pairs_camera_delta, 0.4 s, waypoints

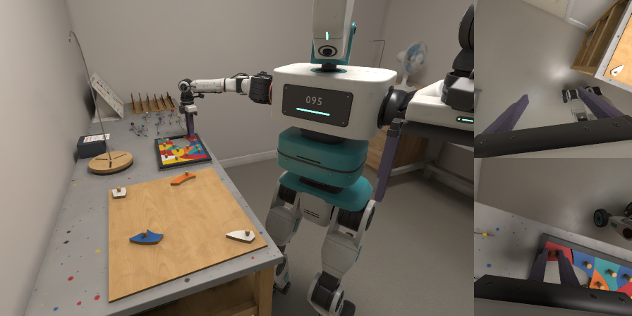R -251 -132 1426, 1 89 46, 50 39 -77, 26. L 300 79 409, 2 89 46, -78 -28 57, 128. Base. Camera 573, -2 -89 -46

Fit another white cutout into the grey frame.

R: position x=-11 y=-31 z=-27 rotation rx=+0.0 ry=-0.2 rz=-0.1 | L: position x=+0 y=+0 z=+0 | base forward=+0 left=+0 turn_left=+0.0
